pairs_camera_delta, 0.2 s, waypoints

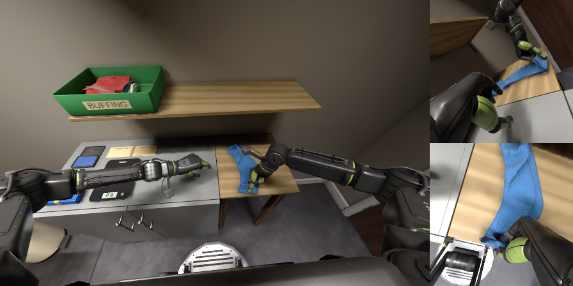R 152 203 631, -31 94 16, 11 -13 99, 0, tips 15 39 125, 16 54 126, 6 45 63, -10 43 56, -22 42 51. L -51 128 650, 43 41 80, -78 62 11, 32, tips 15 -14 124, 15 -79 126, 6 -43 74, -10 -40 66, -21 -39 59. Base. Camera 1441, 0 -67 -75

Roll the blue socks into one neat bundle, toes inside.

R: position x=+1 y=+0 z=+2 rotation rx=-4.5 ry=-0.4 rz=+0.3 thumb thumb_x=+1 thumb_y=+16 thumb_z=-5 index index_x=+2 index_y=-15 index_z=-5 middle middle_x=+0 middle_y=-1 middle_z=+0 ring ring_x=+0 ring_y=+0 ring_z=+0 little little_x=+1 little_y=-1 little_z=+0 | L: position x=+0 y=+0 z=+0 grip=+1 thumb thumb_x=+0 thumb_y=+0 thumb_z=+0 index index_x=+0 index_y=+0 index_z=+0 middle middle_x=-1 middle_y=+0 middle_z=+0 ring ring_x=+0 ring_y=+0 ring_z=+0 little little_x=+0 little_y=+0 little_z=+0 | base forward=+0 left=+0 turn_left=+0.0
